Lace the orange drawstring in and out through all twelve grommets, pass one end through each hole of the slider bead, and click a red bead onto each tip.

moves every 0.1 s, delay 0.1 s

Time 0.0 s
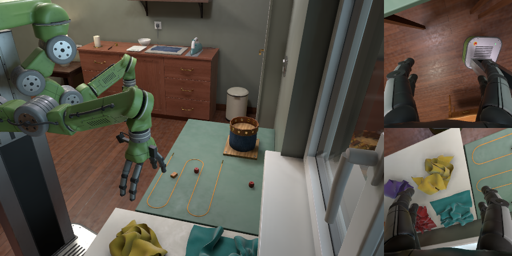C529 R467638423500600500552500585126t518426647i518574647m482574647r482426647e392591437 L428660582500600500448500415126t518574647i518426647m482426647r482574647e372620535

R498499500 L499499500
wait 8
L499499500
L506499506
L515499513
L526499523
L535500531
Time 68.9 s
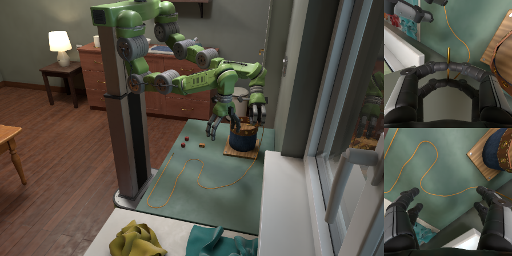C529 R538654524502600499584499554109t518438647i518562647m482562647r482438647e475612566 L579655539499578437499563578000t518507631i518493631m482494631r482506631e523606633

R532503546499471495500t500505500i500489500m500489500r500511500 L525502532487499500500
R533503548499470494500t500505500i500489500m500489500r500511500 L525501535487499500500
R533503548498470494500t500507500i500489500m500489500r500511500 L525502536488499500500
R533503548497471494500t500508500i500489500m500489500r500511500 L522508535489499500500
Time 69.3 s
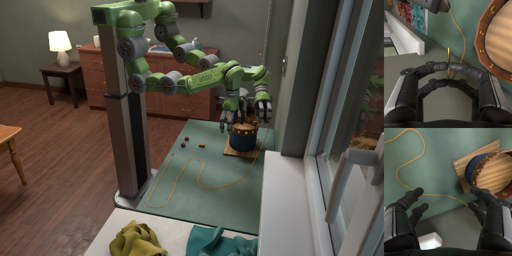C529 R551655541508600500557496582088t518445647i518549647m482549647r482451647e479617573 L589657551500566425498575566000t518507631i518493631m482494631r482506631e526616644

R533503547497471494500t500509500i500489500m500489500r500511500e518512516 L520513533490500500500e506506514
R530502542497473495500t500509500i500488500m500488500r500512500 L516518528492500500500
R526503537496476496500t500509500i500488500m500488500r500512500 L513518523493499500500
R519502529497482496500t500508500i500488500m500488500r500512500 L508517516495499500500
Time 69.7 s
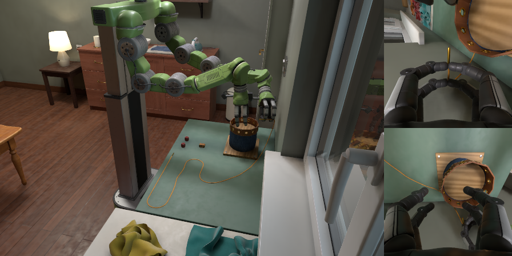C529 R565657560515599500519497598065t518456647i518536647m482536647r482464647e485621580 L598661564500555416498584555000t518507631i518493631m482494631r482506631e529620653

R512501520498488497500t500511500i500487500m500487500r500513500 L504512511497500500500
R506499510499494498500t500512500i500487500m500487500r500513500 L501506506498500500500
R501499504500498499500t500513500i500488500m500488500r500512500
R499499501t500513499i500494499m500494499r500506499
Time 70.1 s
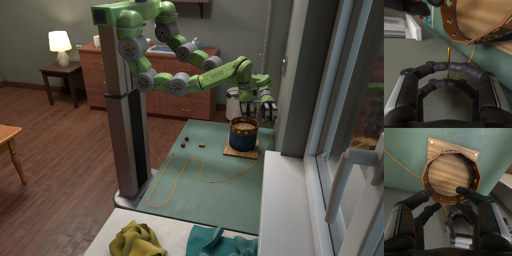C529 R572658569518598500500500600037t518468647i518521647m482521647r482479647e488622583 L601667569500550413497587550000t518507631i518493631m482494631r482506631e532621656

Rt500513499i500495499m500495499r500505499
Rt500503499i500493498m500493498r500506498
Rt500510496i500480492m500480492r500520492
Rt500503500i500500501m500500501r500500501 L498499501
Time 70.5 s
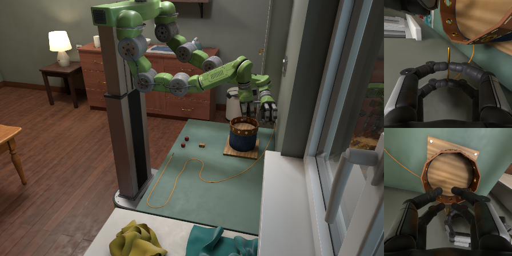C529 R572658569519598500500500600016t518483646i518514646m482514646r482486646e488622583 L601667569501550413497587550000t518507631i518493631m482494631r482506631e531622656

Rt500502501i500505502m500505502r500495502
Rt500500502
Rt500501501 L498499501
R499500501
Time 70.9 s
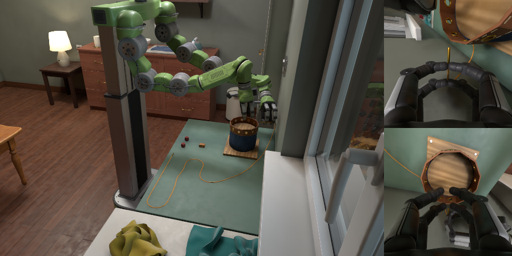C529 R572658569519598500500500600009t518486646i518511646m482511646r482488646e488622583 L601667569501550413497587550000t518507631i518493631m482494631r482506631e531622656

R501505503 L499502502
R503510505 L499505503
R503515504 L499507504
R502518502 L499508504
